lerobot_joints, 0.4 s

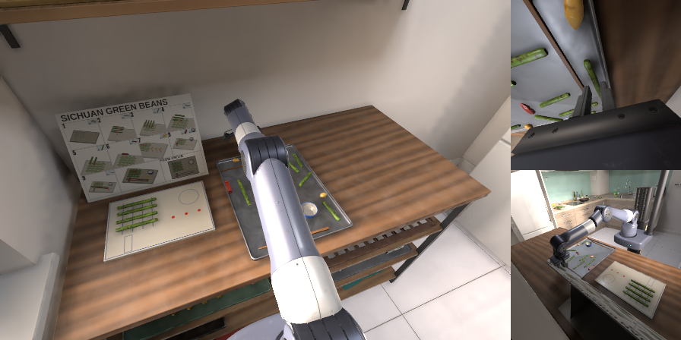R joints 3 78 19 -24 82 87, 743 -121 31, 1 -41 -91, 100 6 -2, 19. Torso joints 505. Base. Camera 20 129 674, 68 -22 -70, -30 -95 0
{"j1.pos": 2.5, "j2.pos": 77.9, "j3.pos": 18.9, "j4.pos": -24.3, "j5.pos": 82.2, "j6.pos": 87.1, "grip.pos": 17, "t1.pos": 504.7, "forward.pos": 0.0, "left.pos": 0.0, "turn_left.pos": 0.0}

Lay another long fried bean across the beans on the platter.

{"j1.pos": 2.9, "j2.pos": 78.6, "j3.pos": 19.2, "j4.pos": -24.3, "j5.pos": 81.1, "j6.pos": 87.2, "grip.pos": 17, "t1.pos": 504.7, "forward.pos": 0.1, "left.pos": 0.1, "turn_left.pos": 0.0}
